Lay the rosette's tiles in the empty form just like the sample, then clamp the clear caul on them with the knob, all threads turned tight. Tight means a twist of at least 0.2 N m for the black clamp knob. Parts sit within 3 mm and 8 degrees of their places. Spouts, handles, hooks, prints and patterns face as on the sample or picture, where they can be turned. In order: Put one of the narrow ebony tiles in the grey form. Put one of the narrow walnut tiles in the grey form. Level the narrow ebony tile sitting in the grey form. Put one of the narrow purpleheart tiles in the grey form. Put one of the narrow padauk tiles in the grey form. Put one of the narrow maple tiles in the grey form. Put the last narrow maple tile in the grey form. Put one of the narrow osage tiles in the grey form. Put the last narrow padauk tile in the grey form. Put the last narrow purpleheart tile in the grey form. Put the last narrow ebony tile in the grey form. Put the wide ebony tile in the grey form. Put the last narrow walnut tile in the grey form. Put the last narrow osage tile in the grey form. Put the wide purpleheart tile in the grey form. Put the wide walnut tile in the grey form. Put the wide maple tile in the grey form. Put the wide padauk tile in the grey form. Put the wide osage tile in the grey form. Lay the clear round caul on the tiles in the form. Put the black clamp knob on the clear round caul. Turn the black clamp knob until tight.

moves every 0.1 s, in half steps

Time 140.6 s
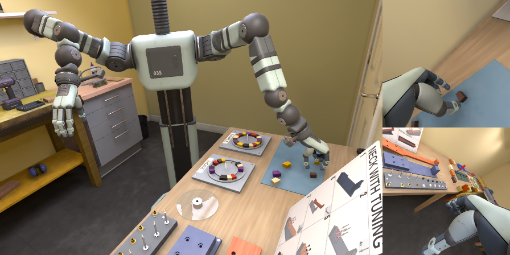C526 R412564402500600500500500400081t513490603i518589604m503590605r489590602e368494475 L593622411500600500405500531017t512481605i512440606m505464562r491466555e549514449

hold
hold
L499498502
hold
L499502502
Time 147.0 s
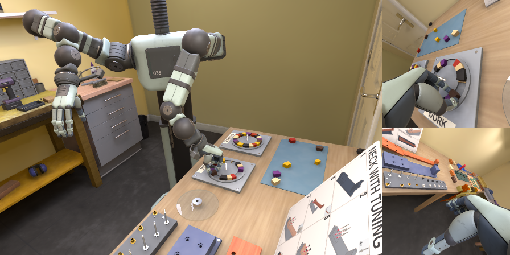C526 R412564402500600500500500400081t513490603i518589604m503590605r489590602e368494475 L510625420497600498406497465007t513475604i513449605m506463553r491464547e504520445

L497504503506500489500
L501502503502500494500
hold
hold
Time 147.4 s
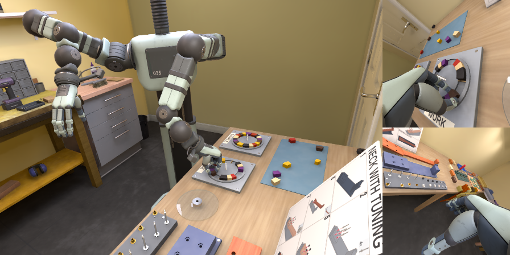C526 R412564402500600499500499400081t513490603i518589604m503590605r489590602e368494475 L510625420501600499406501465007t513475604i513450605m506463553r491464547e499523446

hold
L501500503t501489497i501509497
Lt500496499i500503499
Lt500501500i500499500
hold
Lt500501500i500499500
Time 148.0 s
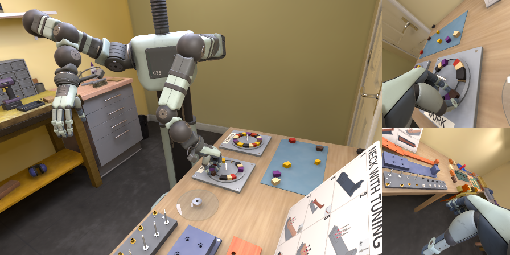C526 R412564402500600500500500400081t513490603i518589604m503590605r489590602e368494475 L510625420501600499406501465009t513477604i513448605m506463553r491464547e499523446

Li500499500
Lt500502500i499496500
Lt500505500i499492500m500501502r500501502
Lt500505500i500490500m500500504r500501504
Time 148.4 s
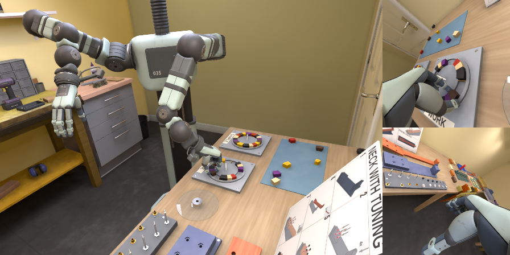C526 R412564402500600500500500400081t513490603i518589604m503590605r489590602e368494475 L510626420501600499406501465012t513479604i513446605m506463553r491464547e499523446

Lt500503500i500491500m500502505r500501504
Lt500499500i500493500m500500507r500501505
L503498503t500499500r500501504
L503494503m500499504r500501504
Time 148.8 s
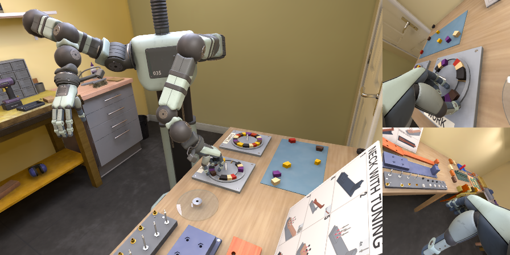C526 R412564402500600500500500400081t513490603i518589604m503590605r489590602e368494475 L510626420501600499406501465018t513481604i513437605m506464560r491466553e500523446

L504480501i500501500
L509464503i500504500
L528444506500496500500r500500501
L553432507500494500500
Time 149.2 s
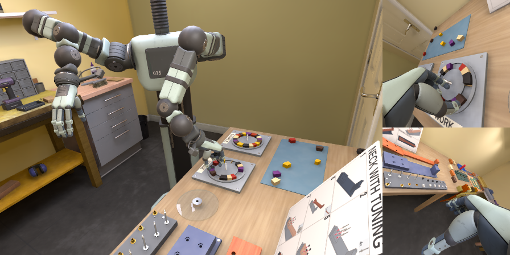C526 R412564402500600500500500400081t513490603i518589604m503590605r489590602e368494475 L512619420501600499407501464018t513481604i513439605m506463562r491466555e502517447

L576436507500492500500
L590450510500490500500
L598466511500490500500
L603478510500490500500
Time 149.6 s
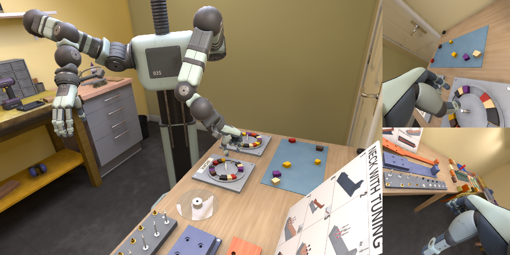C526 R412564402500600499500499400081t513490603i518589604m503590605r489590602e368494475 L530608422501600499409500458017t513481604i513440605m506463562r491466555e516505448

L605490509500490500500
L603496510500488500500
L605502511500488500500
L605506511500490500500
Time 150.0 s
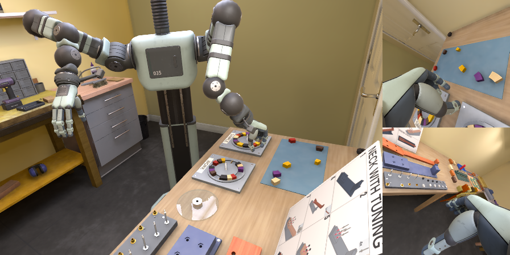C526 R412564402500600500500500400081t513490603i518589604m503590605r489590602e368494475 L552606424501600500413500450017t513481604i513440605m506463562r491466555e530503449

L604512508500490500500
L603514510500490500500
L603518510500490500500
L601522509500492500500
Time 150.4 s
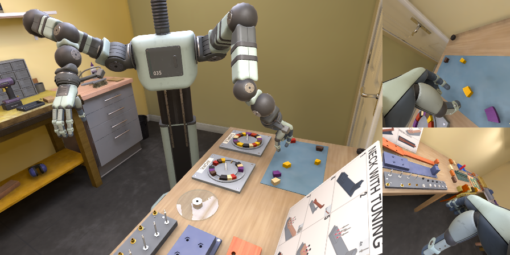C526 R412564402500600500500500400081t513490603i518589604m503590605r489590602e368494475 L574610426500600500417500444017t513481604i513440605m506463562r491466555e541507449

L599528509500492500500
L597530510498490499500
L594534511498490499500
L588538509500492500500
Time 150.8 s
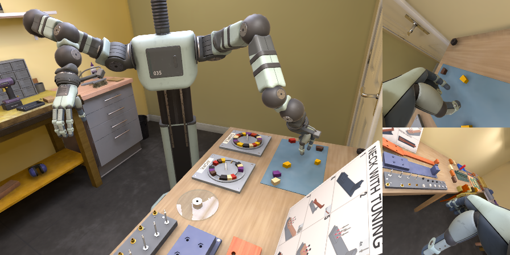C526 R412564402500600499500499400081t513490603i518589604m503590605r489590602e368494475 L595616428500600500421500438017t513481604i513440605m506463562r491466555e551516450

L564534506
L538524506
L516510504498500499500
L503502503
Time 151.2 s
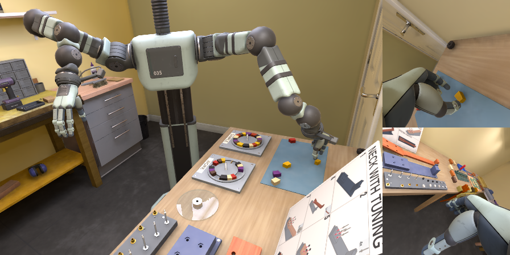C526 R412564402500600500500500400081t513490603i518589604m503590605r489590602e368494475 L605622428500600500422500437017t513481604i513440605m506463562r491466555e555524450

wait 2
L499498502
hold
L497498501
hold
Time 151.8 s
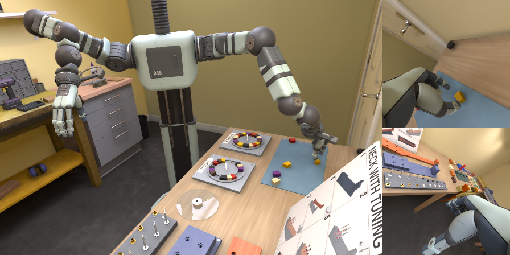C526 R412564402500600500500500400081t513490603i518589604m503590605r489590602e368494475 L605622428500600500422500437017t513481604i513440605m506463562r491466555e555524450

hold
hold
L499506504
L499514502
L499520502500502500500
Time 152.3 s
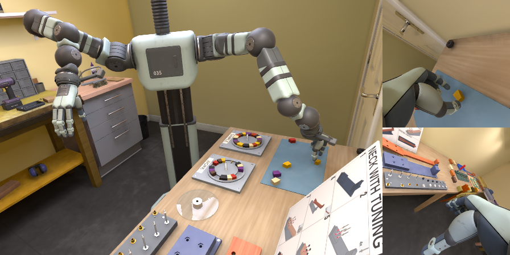C526 R412564402500600500500500400081t513490603i518589604m503590605r489590602e368494475 L604624428500600500422500437017t513481604i513440605m506463562r491466555e555525450

L499520502
L499516504
L499510502
hold
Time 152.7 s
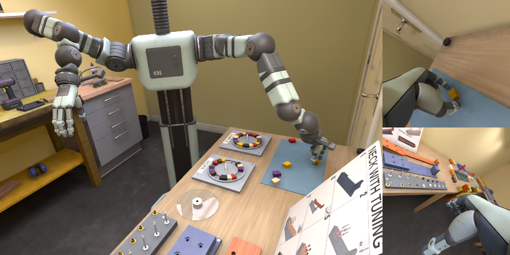C526 R412564402500600500500500400081t513490603i518589604m503590605r489590602e368494475 L604627428500600500422500438017t513481604i513440605m506463562r491466555e555528449

hold
hold
Lt500498500i500502500
Lt500496500i500503500
hold
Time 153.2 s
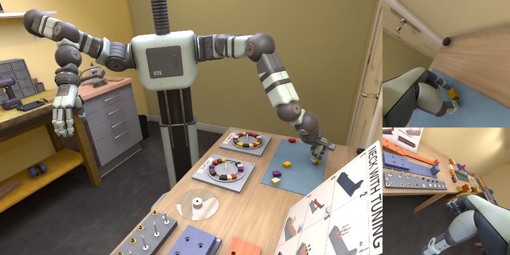C526 R412564402500600500500500400081t513490603i518589604m503590605r489590602e368494475 L604628428500600500422500438014t513479604i513442605m506463562r491466555e555529449

Lt500496500i500503500
Lt500496500i500503500
Li500503500
Lt500497500i500503500
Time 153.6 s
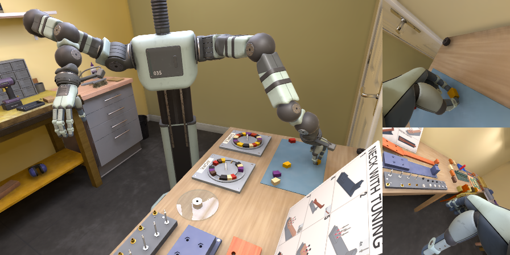C526 R412564402500600500500500400081t513490603i518589604m503590605r489590602e368494475 L604627428500600500422500438008t513475604i513445605m506463562r491466555e555529449

Lt500497500i500503500
Lt499496500i500504500
Lt500497499i501502499
Lt500492498i501507498m500500498r500500498
Lt501487496i502512496m500500497
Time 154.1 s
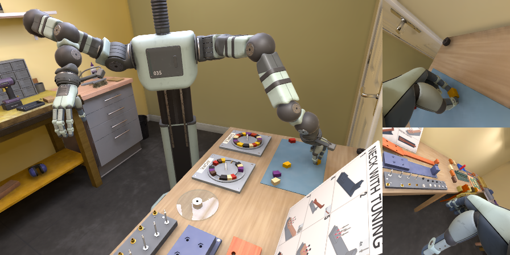C526 R412564402500600500500500400081t513490603i518589604m503590605r489590602e368494475 L604627428500600500422500438006t513474604i513446605m506463562r491466555e555529449

L499490504r500500497
L499476504t502487496i502513496m500500497
L481466499500514500500m500500497r500500498
L447466493500538500500r500500498
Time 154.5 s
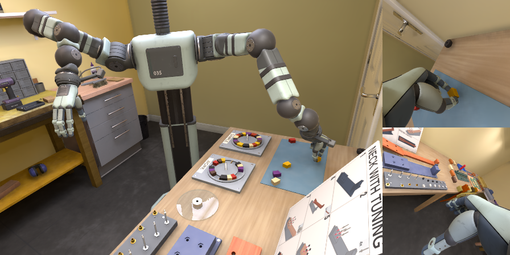C526 R412564402500600500500500400081t513490603i518589604m503590605r489590602e368494475 L603624428500600500420500441005t513473604i513447605m506463558r491466552e554524450

L418472487498556499500m500500497r500500498
L405480486498562499500
L403486486500562500500m500500498r500500498
L403488486500562500500m500500498r500499498
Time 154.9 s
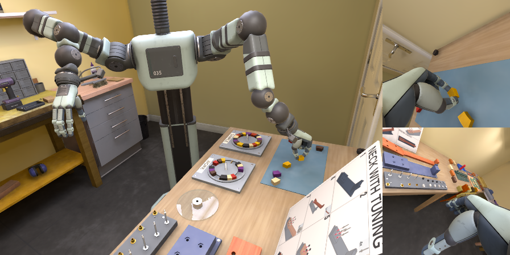C526 R412564402500600500500500400081t513490603i518589604m503590605r489590602e368494475 L585619424500600500402500480005t513473604i513447605m506463555r491466550e546511449

L406492484500562500500
L406494484500562500500
L406494484500560500500m500499499r500499498
L403496486499558502500
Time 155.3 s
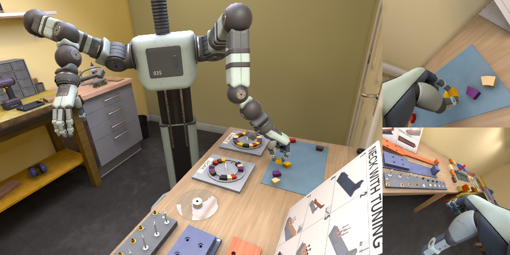C526 R412564402500600500500500400081t513490603i518589604m503590605r489590602e368494475 L564618420500600500403500525005t513473604i513447605m506463553r491465548e534505448

L405498486499558502500
L406500484500558500500
L407504485500556500500
L409508486499554502500
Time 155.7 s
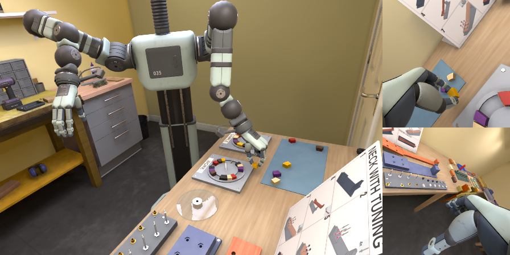C526 R412564402500600500500500400081t513490603i518589604m503590605r489590602e368494475 L544618417500600500422500563006t513473604i513447605m506462553r491464547e524504448

L423510489499544502500
L447510493500526500500
L469506497500510500500
hold
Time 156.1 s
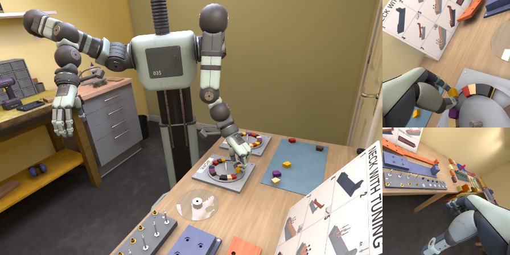C526 R412564402500600500500500400081t513490603i518589604m503590605r489590602e368494475 L531620415500600501438499579006t513473604i513447605m506462553r491464547e518505448

L500500500
hold
hold
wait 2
L503498503
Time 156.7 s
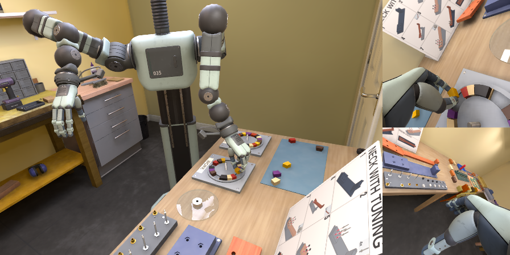C526 R412564402500600500500500400081t513490603i518589604m503590605r489590602e368494475 L531620414499600501438499578006t513473604i513447605m506462553r491464547e518505448

hold
L504500501
hold
hold
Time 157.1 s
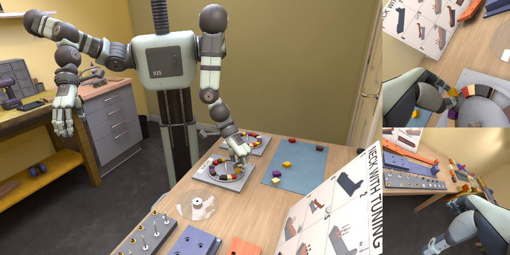C526 R412564402500600500500500400081t513490603i518589604m503590605r489590602e368494475 L531620414499600500438499578006t513473604i513447605m506462553r491464547e518505448

L500508504492500497500
L500518506486498493500
L497522508483498489500
L495516507484498490500
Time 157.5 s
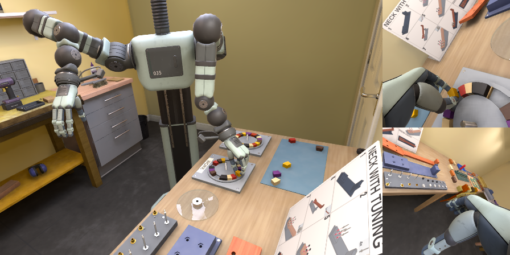C526 R412564402500600500500500400081t513490603i518589604m503590605r489590602e368494475 L531624415505599491438510577006t513473604i513447605m506462553r491464547e513511446

L493508508
L495504509498500499500
L499504504508500507500
L503504497515500512500
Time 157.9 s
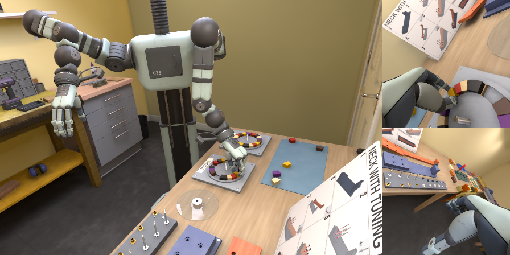C526 R412564402500600500500500400081t513490603i518589604m503590605r489590602e368494475 L530625415503600493437508577006t513472604i513446605m506462553r491464547e511513445

L504504495515500512500
L501502496510502508500
hold
L500500500501500503500
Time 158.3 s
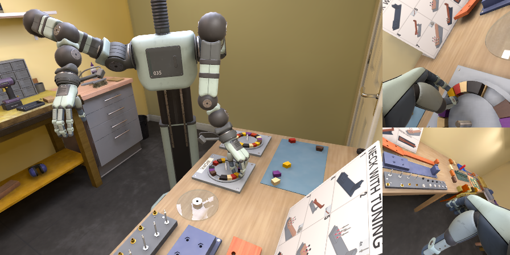C526 R412564402500600499500499400081t513490603i518589604m503590605r489590602e368494475 L530626415499600499437500578006t513472604i513446605m506462553r491464547e517510446

hold
L501500503500500500500
L501500503t502490497i501510497
Lt500497499i500503499
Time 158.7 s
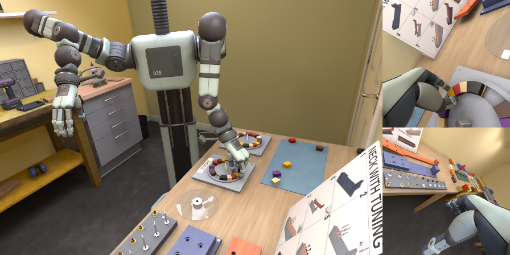C526 R412564402500600500500500400081t513490603i518589604m503590605r489590602e368494475 L530626415499600499437500578006t513473604i513446605m506462553r491464547e517510446

Lt500501500i500499500
hold
Lt500501500i500499500
Lt500501500i500499500
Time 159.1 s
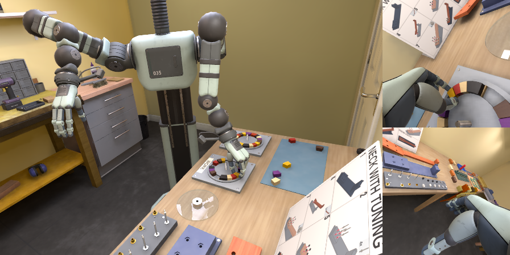C526 R412564402500600500500500400081t513490603i518589604m503590605r489590602e368494475 L530625415499600499437500578008t513474604i513445605m506462553r491464547e517510446

Lt500503500i500497500
Lt500505500i500495500
Lt500505500
Lt500505500i500499500
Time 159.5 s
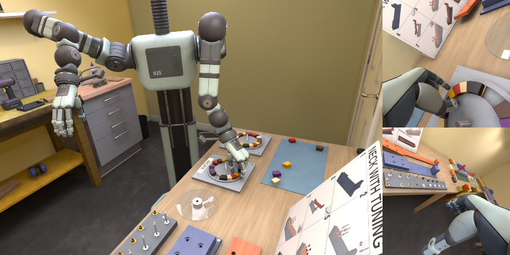C526 R412564402500600500500500400081t513490603i518589604m503590605r489590602e368494475 L530626415499600499437500578014t513478604i513440605m506462553r491464547e517510446

Li500502500
L501498503
L503494503
L506482502m500500501r500500501
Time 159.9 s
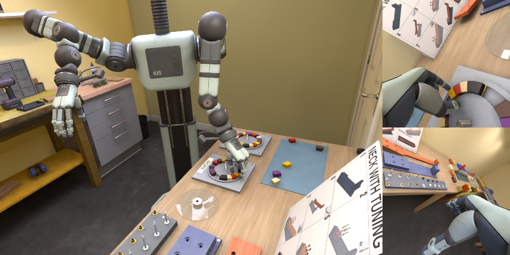C526 R412564402500600500500500400081t513490603i518589604m503590605r489590602e368494475 L530625415498600499437500578016t513481604i513443605m506462553r491464547e517510446

L515470501500506500500i500499500m500501504r500501504
L544468501500522500500m500502506
L576474502500538500500i500498500m500501506r500501505
L595484503500546500500m499500505r500501505
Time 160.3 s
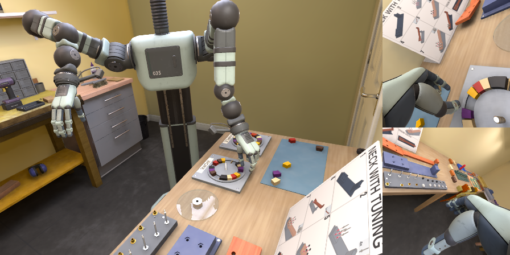C526 R411564402500600499500499400081t513490603i518589604m503590605r489590602e368494475 L541619415499600500453499588016t513481604i513441605m506464559r491466552e527503448

L601494503499548497500m499500504
L599504504499548497500m500500502
L589510503498544499500m500500502r500500501
L565512503498532499500r500500501
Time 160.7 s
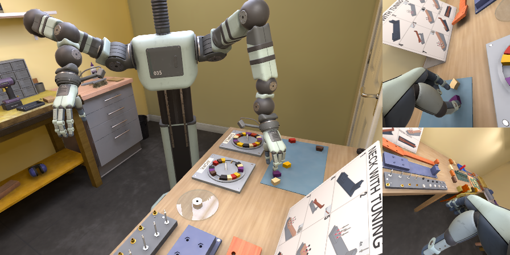C526 R412564402500600499500499400081t513490603i518589604m503590605r489590602e368494475 L561621415500600500483500599016t513481604i513440605m505464562r491466555e550504454

L540514502500518500500
L516508502
L504502501500502500500
hold
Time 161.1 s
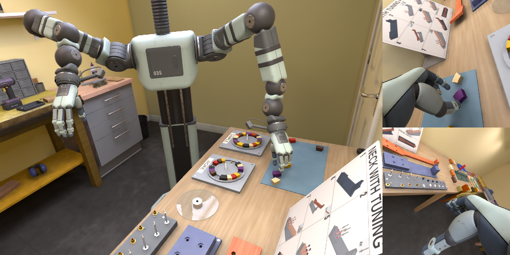C526 R412564402500600500500500400081t513490603i518589604m503590605r489590602e368494475 L565622415500600500488500599016t513481604i513440605m505464562r491466555e555507455

hold
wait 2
L497498501
L495498502
hold
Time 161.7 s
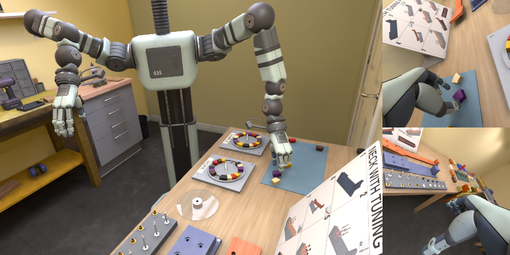C526 R412564402500600500500500400081t513490603i518589604m503590605r489590602e368494475 L564622416500600500488500599016t513481604i513440605m505464562r491466555e555507455

hold
hold
L502506501
L502514501
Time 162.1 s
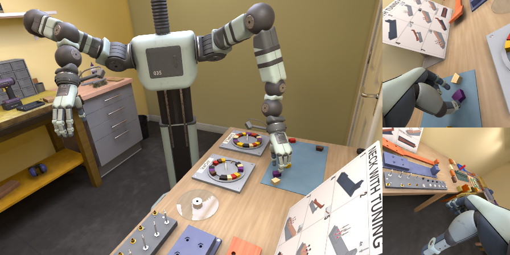C526 R412564402500600499500499400081t513490603i518589604m503590605r489590602e368494475 L564623416500600500488500599016t513481604i513440605m505464562r491466555e555507454

L501520503
L499520502
L499516502
L499508502
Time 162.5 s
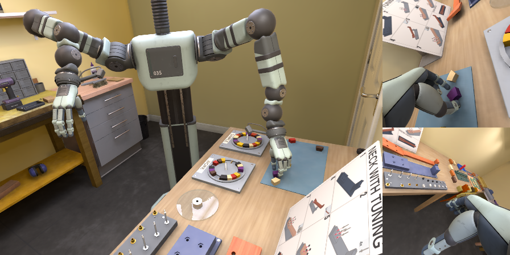C526 R412564402500600500500500400081t513490603i518589604m503590605r489590602e368494475 L564627415500600500488500599016t513481604i513440605m505464562r491466555e555511453

hold
L499500502
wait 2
Lt500499500
Lt500496500i500504500
hold
Lt500496500
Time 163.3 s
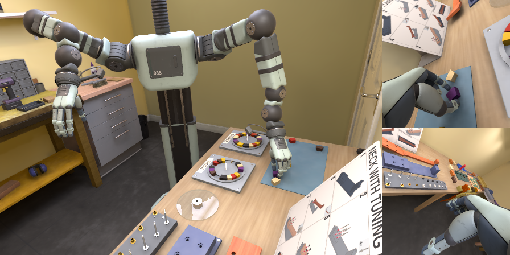C526 R412564402500600500500500400081t513490603i518589604m503590605r489590602e368494475 L564628415500600500488500599012t513478604i513443605m505464562r491466555e555512453

Lt500496500i500504500
Li500504500
Lt500497500
Lt500499500
Lt500496499i501504499m500500499
Lt500491497i501509497m500500498r500500498
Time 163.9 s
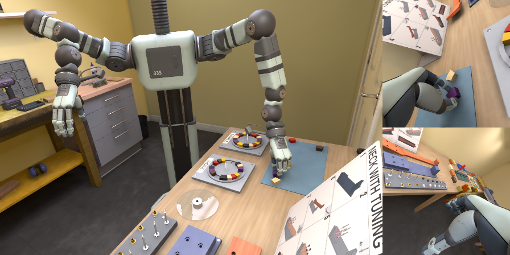C526 R412564402500600500500500400081t513490603i518589604m503590605r489590602e368494475 L564628415500600500488500599007t513475604i513446605m505464562r491466555e555512453

L501496503t501487496i502513496m500500497
L501482503m500500497r500500497
L498470506500496500500t501488496i502513496m500500497
L485470512500470500500m500500497r500500498
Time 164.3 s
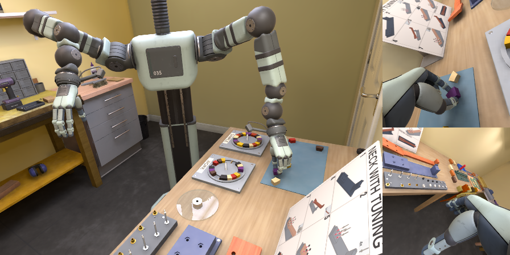C526 R412564402500600500500500400081t513490603i518589604m503590605r489590602e368494475 L564624416500600500487500599005t513474604i513448605m505463559r491466553e555509454

L472476517500442500500t501487496i502512496r500500498
L466482522500426500500m500500497r500500498
L464486523500422500500
L464488523500420500500m500500498r500500498
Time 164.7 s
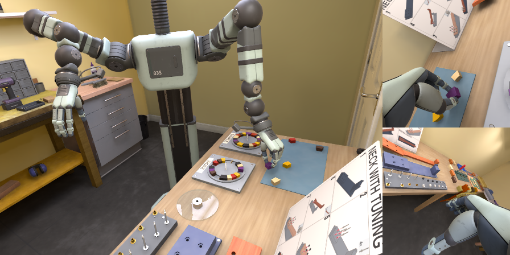C526 R412564402500600499500500400081t513490603i518589604m503590605r489590602e368494475 L558621419499600500443500582005t513473604i513447605m505463556r491466551e542503451

L466490524501418498500m500500498r500499498
L465492525501418498500
L462494527500418500500
L462494527500416500500m500499499r500499498
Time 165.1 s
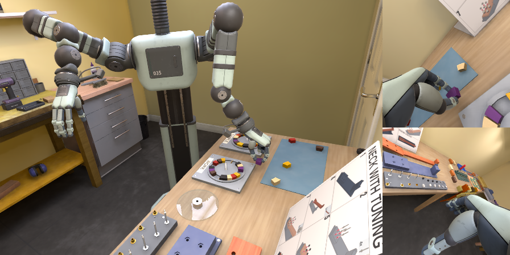C526 R412564402500600500500500400081t513490603i518589604m503590605r489590602e368494475 L550619424500600499407500536005t513473604i513447605m505463554r491465549e528505448

L463496525500416500500
L463498525500418500500
L462498527500418500500
L462498527500418500500
